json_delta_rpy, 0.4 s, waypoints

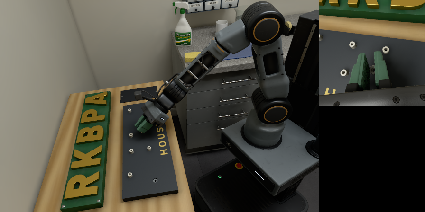R 506 -182 931, 80 -2 -59, -2 -100 1, 12. Base. Camera 654 380 1523, -29 -70 -65, -89 45 -9

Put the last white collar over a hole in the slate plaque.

{"arm": {"position": {"x": 21.2, "y": 150.1, "z": -4.1}, "rotation": {"roll": 0.2, "pitch": 0.0, "yaw": 14.6}, "grip": 0.00}}
